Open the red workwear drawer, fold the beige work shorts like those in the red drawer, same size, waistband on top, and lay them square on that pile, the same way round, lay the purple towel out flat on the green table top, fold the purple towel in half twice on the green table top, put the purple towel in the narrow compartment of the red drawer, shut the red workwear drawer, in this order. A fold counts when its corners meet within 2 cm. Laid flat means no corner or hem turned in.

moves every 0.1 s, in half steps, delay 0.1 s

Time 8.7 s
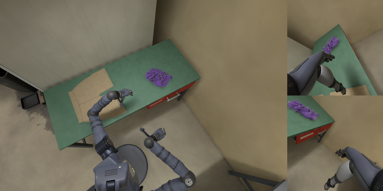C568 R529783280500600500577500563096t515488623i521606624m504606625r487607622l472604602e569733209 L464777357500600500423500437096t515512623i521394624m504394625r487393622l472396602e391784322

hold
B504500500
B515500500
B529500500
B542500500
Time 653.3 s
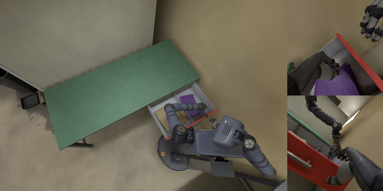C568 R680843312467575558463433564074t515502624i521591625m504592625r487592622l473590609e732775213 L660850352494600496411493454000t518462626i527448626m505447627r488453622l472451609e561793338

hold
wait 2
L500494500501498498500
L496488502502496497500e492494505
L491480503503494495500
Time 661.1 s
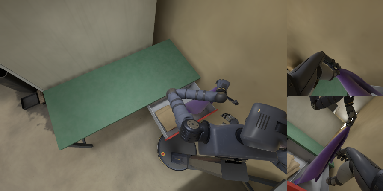C568 R680789312467575558463433564074t515502624i521591625m504592625r487592622l473590609e732720214 L651725362525590536452544424000t517461625i527448626m505446627r488453622l472451609e556726346

hold
hold
R500498500
hold
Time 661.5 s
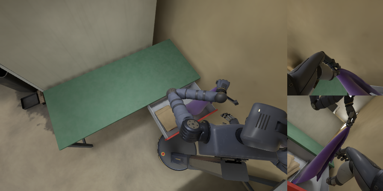C568 R680789312467575558463433564074t515502624i521591625m504592625r487592622l473590609e732720214 L651724362525590536452544424000t517461625i527448626m505446627r488453622l472451609e556726346

hold
hold
hold
hold
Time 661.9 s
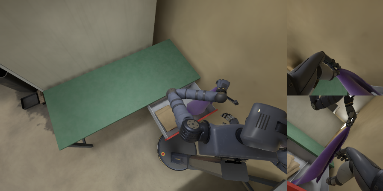C568 R680788312467575558463433564074t515502624i521591625m504592625r487592622l473590609e733720214 L651724362525590536452544424000t517461625i527448626m505446627r488453622l472451609e556726346

hold
hold
hold
hold
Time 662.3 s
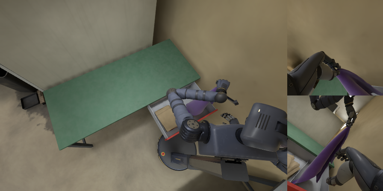C568 R680788312467575558463433564074t515502624i521591625m504592625r487592622l473590609e733720214 L651724362525590536452544424000t517461625i527448626m505446627r488453622l472451609e556726346

hold
hold
hold
hold
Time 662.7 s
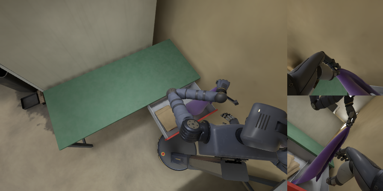C568 R680788312467575558463433564074t515502624i521591625m504592625r487592622l473590609e733720214 L651724362525590536452544424000t517461625i527448626m505446627r488453622l472451609e556726346

hold
hold
hold
hold
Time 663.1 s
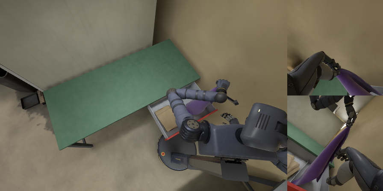C568 R680788312467575558463433564074t515502624i521591625m504592625r487592622l473590609e733720213 L651724362525590536452544424000t517461625i527448626m505446627r488453622l472451609e556726346

hold
hold
hold
hold
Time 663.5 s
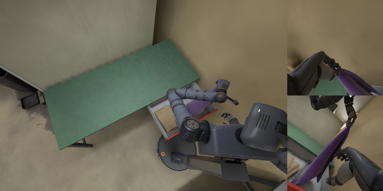C568 R680788312467575558463433564074t515502624i521591625m504592625r487592622l473590609e733720213 L651724362525590536452544424000t517461625i527448626m505446627r488453622l472451609e556726346

hold
hold
hold
hold
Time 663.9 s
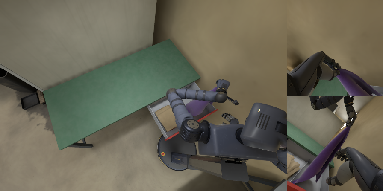C568 R680788312467575558463433564074t515502624i521591625m504592625r487592622l473590609e733720213 L651724362525590536452544424000t517461625i527448626m505446627r488453622l472451609e556726346

hold
hold
hold
hold
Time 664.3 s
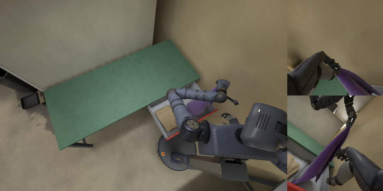C568 R680788312467575558463433564074t515502624i521591625m504592625r487592622l473590609e733720213 L651724362525590536452544424000t517461625i527448626m505446627r488453622l472451609e556726346

hold
hold
hold
hold
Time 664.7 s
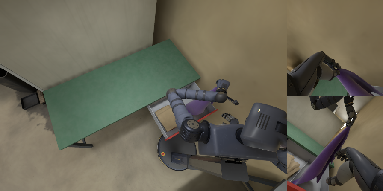C568 R680788312467575558463433564074t515502624i521591625m504592625r487592622l473590609e733720213 L651724362525590536452544424000t517461625i527448626m505446627r488453622l472451609e556726346

hold
hold
hold
hold
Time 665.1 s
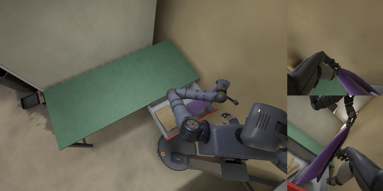C568 R680788312467575558463433564074t515502624i521591625m504592625r487592622l473590609e733720213 L651724362525590536452544424000t517461625i527448626m505446627r488453622l472451609e556726346

hold
hold
hold
hold
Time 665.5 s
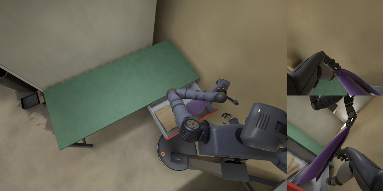C568 R680788312467575558463433564074t515502624i521591625m504592625r487592622l473590609e733720213 L651724362525590536452544424000t517461625i527448626m505446627r488453622l472451609e556726346

hold
hold
R500500500501500503500
R502502501500502507500t500501500i500499500m500499500r500499500l500502499
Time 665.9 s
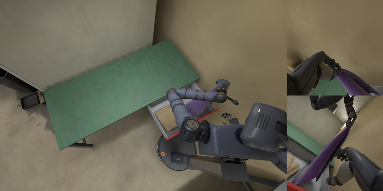C568 R680788312467574558463433564074t515502624i521591625m504592625r487592622l473590609e733720214 L651724362525590536452544424000t517461625i527448626m505446627r488453622l472451609e556726346

R503504502500506512500
R502506504498508518500t500502500r500498500l499502500
R502508504498512525500t500507500i500497500m500498500
R503510507500514529500t500503500m500497500r500498500l499501500
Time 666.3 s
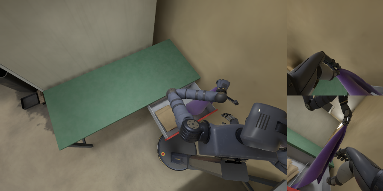C568 R680789313461570560476430567070t515505624i521590625m504591625r487590622l472591609e731723214 L651724362525590536452544424000t517461625i527448626m505446627r488453622l472451609e556726346

R503510509501516532500t500507500i500496500r500498500
R502510511498516532500t500501500m500497500r500497500l500497501
R501510513498516532500t500505500i500498500m500499500
R499510513499516531500t500500501i500498500m500497500r500497500l500497500
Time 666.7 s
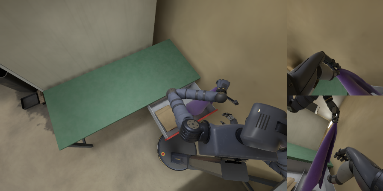C568 R681791315453560565501427568062t515510624i521586625m504587625r487587622l472589609e726729214 L651724362525590536452544424000t517461625i527448626m505446627r488453622l472451609e556726346

R497510515499516531500t500504500i500498500m500499500
R498512518500516533500t500501500i500497500m500496500r500497500l500498500
R497512519500516533500t500504500m500499500
R494510520499514531500t500501500i500497500m500497500r500497500l500497500
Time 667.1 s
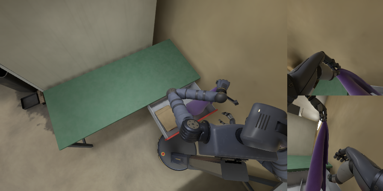C568 R680793319448547571527430567056t515512624i521583625m504584625r487584622l472586609e720737215 L651724362525590536452544424000t517461625i527448626m505446627r488453622l472451609e556726346

R494510520499514531500t500504500m500499500
R496510521498516532500t501510499i500494500m500497500r500497500l500498500
R493510522498516532500t500501500i500499500m500499500
R492510523499516531500t500506499i500495500m500496500r500497500l500498500
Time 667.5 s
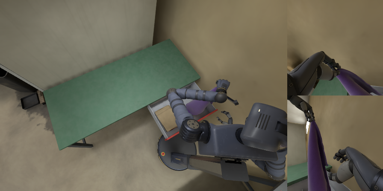C568 R679795324446535576550440563046t516519624i521579625m504582625r487581622l472583609e713743217 L651724362525590536452544424000t517461625i527448626m505446627r488453622l472451609e556726346

R492510523499516531500t499496500i500499500m500496500
R492510523498516532500t500498500i500498500r500497500l500497500
R493510526498516532500m500497500
R490510527498516532500t500501500i500498500m500497500r500497500l500497500
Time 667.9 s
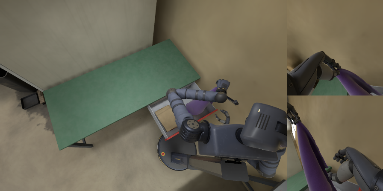C568 R677797330448523582569455556045t515517624i521577625m504578625r487578622l472580609e704750220 L651724362525590536452544424000t517461625i527448626m505446627r488453622l472451609e556726346

R490510527499516531500t500505500i500497500m500499500
R490510527499516531500t500502500m500497500r500497500l500498500
R490508527498514532500t500504500i500498500m500498500l500498500
R489510528498514532500t500510498i500494499m500496499r500498500l500498500
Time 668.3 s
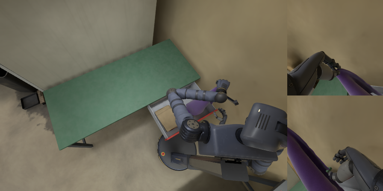C568 R675798336454512588584473548039t515520624i521574625m504575625r487575622l472577609e695755223 L651724362525590536452544424000t517461625i527448626m505446627r488453622l472451609e556726346

R487510532499516531500t500503500i500498500m500499500
R485508533499516531500t500507499i500495500m500497500r500499500l500498500
R485506531499514528500t500495501i500502500m500499500
R487504527499510521500i500502500
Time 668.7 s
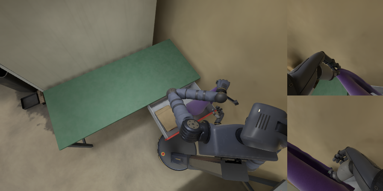C568 R673800343462502593592494538029t515527623i521569625m504572625r487573622l472575609e685759227 L651724362525590536452544424000t517461625i527448626m505446627r488453622l472451609e556726346

R491504518499506513500
R496502509499504509500
R500500504
hold
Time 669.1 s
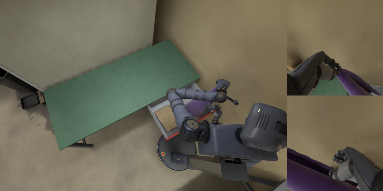C568 R672800346465500594594501535035t515521624i521572625m504572625r487573622l472575609e682760229 L651724362525590536452544424000t517461625i527448626m505446627r488453622l472451609e556726346

R500500500
hold
Rt500501500r500499500
hold
R499500502
R498498506
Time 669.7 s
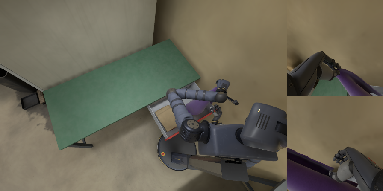C568 R672800346465500594594501535035t515522624i521572625m504572625r487572622l472575609e682760229 L651724362525590536452544424000t517461625i527448626m505446627r488453622l472451609e556726346

R496498509l501499500
R496498514t500505499i500498500m500499500
R494500517t500501500i500499500r500499500
R494500517t500505499i500497500
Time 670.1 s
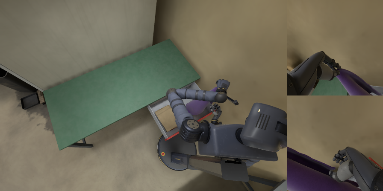C568 R671800349465500594594501535031t515525624i521571625m504571625r487572622l473574609e681761231 L651724362525590536452544424000t517461625i527448626m505446627r488453622l472451609e556726346

R492498516t500499500i500499500l500499500
R493498515t500503500i500498500
R495498516t500497501i500501500m500501500r500499500
R496500514t500502500i500498500m500499500
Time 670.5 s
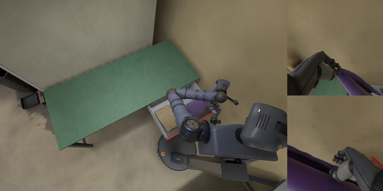C568 R669800352465500594594501535029t515526624i521569625m504571625r487571622l473573609e679762234 L651724362525590536452544424000t517461625i527448626m505446627r488453622l472451609e556726346

R495500511t500498500i500501500
R497500508
hold
R499498502
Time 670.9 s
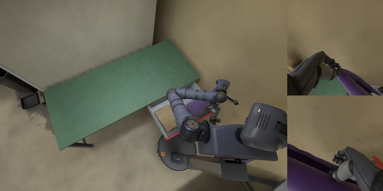C568 R669800354465500594594501535031t515524624i521570625m504570625r487571622l473573609e678763235 L651724362525590536452544424000t517461625i527448626m505446627r488453622l472451609e556726346

Rt500503500i500497500m500497500r500497500l500496500
R500500500t500504500i500498500m500499500
Rt500502500i500498500m500498500l500498500
Rt500505499i500497499l500499500
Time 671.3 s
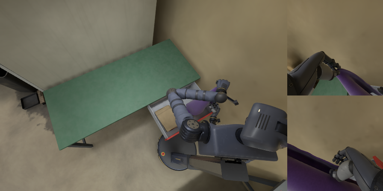C568 R669800354465500594594501535026t515527624i521568625m504568625r487568622l473570609e678763235 L651724362525590536452544424000t517461625i527448626m505446627r488453622l472451609e556726346

Rt501513496i500493498m500496499
Rt500502500i500499500m499500500
Rt500505499i500498500m500499500r500497500l500497500
Rt499493502i500504501m500501501
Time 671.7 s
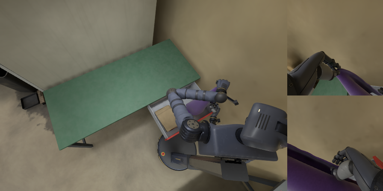C568 R669800354465500594594501535017t516534623i521564624m504567625r487567622l472568609e678763235 L651724362525590536452544424000t517461625i527448626m505446627r488453622l472451609e556726346

Rt500503500i500499500m500498500
Rt500496502i500500501m500498501
Rt500503500i500498500m500499500
Rt501511497i500494499m500496499
Rt500501500i500499500m500499500r500496500l500497500
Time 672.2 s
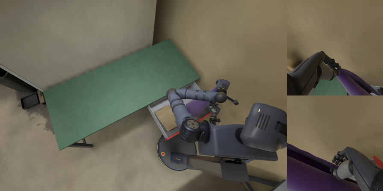C568 R669800354465500594594501535016t515533624i521564625m504565625r487565622l472566609e678763235 L651724362525590536452544424000t517461625i527448626m505446627r488453622l472451609e556726346

Rt500504499i500497500m500498500
Rt499495502i500502501m500501501r500495500l500495500
Rt500505498i500497499m500498499
Rt500498501i500498500m500497500r500497500l500497500
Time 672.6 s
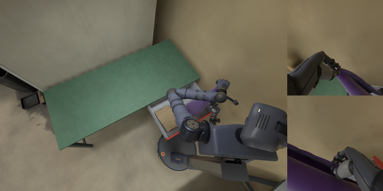C568 R669800354465500594594501535011t515536623i521561625m504563625r487560622l472562609e678763235 L651724362525590536452544424000t517461625i527448626m505446627r488453622l472451609e556726346

Rt500499501i500497500m500495500
Ri500498501
Rt500505498i500498499m500499499r500497500l500497500
Rt500500501i500499500m500499500r500500499l500500499
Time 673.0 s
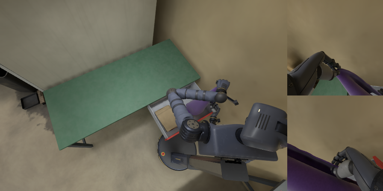C568 R669800354465500594594501535007t515536624i521558625m504558625r487558622l472560609e678763235 L651724362525590536452544424000t517461625i527448626m505446627r488453622l472451609e556726346

Rt501506498i500497499m500498499r500496500l500496500
Rt501512496i499493498m500496499r500497500
Rt502518493i499490497m500495498
hold
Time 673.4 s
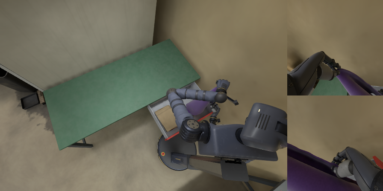C568 R669800354465500594594501535000t515541623i521556624m504556624r487554622l472556610e678763235 L651724362525590536452544424000t517461625i527448626m505446627r488453622l472451609e556726346

Rt502517493i500491497m500496499r500499500l500499500
Rt502517493i500490496m501495499r500498500l500498500
Rt502518492
Ri499489496
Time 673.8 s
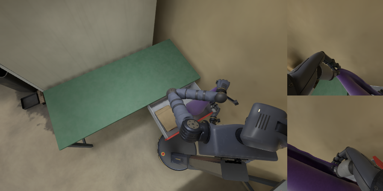C568 R669800354465500594594501535000t516542623i521555625m504555625r487552622l472554610e678763235 L651724362525590536452544424000t517461625i527448626m505446627r488453622l472451609e556726346

Rm500495498r500499500
hold
Rl500499500
Rt502519492m500495498
hold
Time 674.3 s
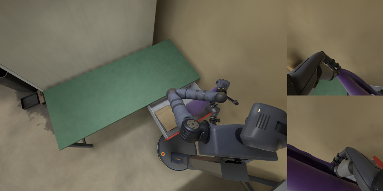C568 R669800354465500594594501535000t516541623i521555625m504555625r487551622l472553610e678763235 L651724362525590536452544424000t517461625i527448626m505446627r488453622l472451609e556726346

hold
Ri499488496r500499500
Rm501494498
Rl501499500
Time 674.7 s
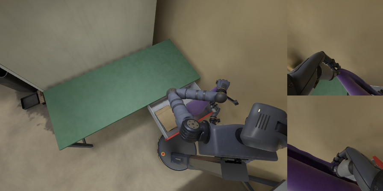C568 R669800354465500594594501535000t515542623i520555625m504555625r487550622l472552609e678763235 L651724362525590536452544424000t517461625i527448626m505446627r488453622l472451609e556726346

hold
Rt502520491m500494497r500499500
hold
hold
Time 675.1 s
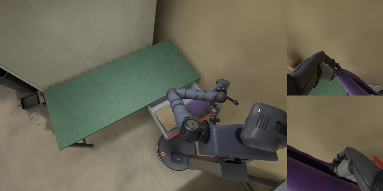C568 R669800354465500594594501535000t515541623i520554625m504554625r487549622l473552609e678763235 L651724362525590536452544424000t517461625i527448626m505446627r488453622l472451609e556726346

R503494499501500498500i500488495 L500498500
R506488502500500496500 L500494500501500498500
R513480501499498490500 L497490501504500498500
R518472502500498486500 L493486503505498496500
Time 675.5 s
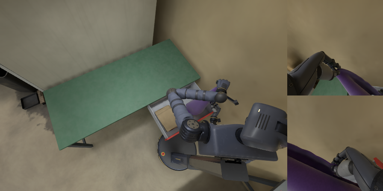C568 R670797355465502594594497535000t516541623i521554625m504554625r487549622l473552609e679763234 L650723362526589537453545424000t517461625i527448626m505446627r488453622l472451609e556726346

R524458504500496481500 L491480503507498493500i492515494
R529448507501494477500 L487476506508498491500
R530442510502494475500 L486476507508496491500i495516493
R527442510502496475500 L483478511507496493500i499517493
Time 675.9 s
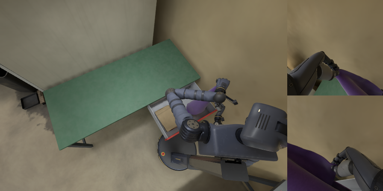C568 R676787356462507592591482538000t516541623i521554625m504554625r487549622l473551609e683761231 L648718364530586542457552426000t514461625i521447626m505447626r488453622l472451609e553726345

R525442514502496475500 L481478511507498493500
R523442515502496475500 L480478513508496491500
R521442516501496477500 L476480515508496491500
R518442516501494477500 L476480515507498493500
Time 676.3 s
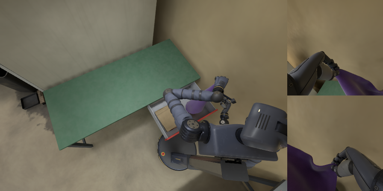C568 R681775359461514591584466541000t516541623i521554625m504554625r487549622l473551609e684760229 L644714367534581548462558428000t514461625i521447626m505447627r488453622l472451609e548726344

R518440516501494477500 L473480516509498494500
R518440516502496478500 L473482516508496491500
R514440519501496479500 L474484519508496491500e465494492
R513440520501496479500 L473482520507498493500e463492490
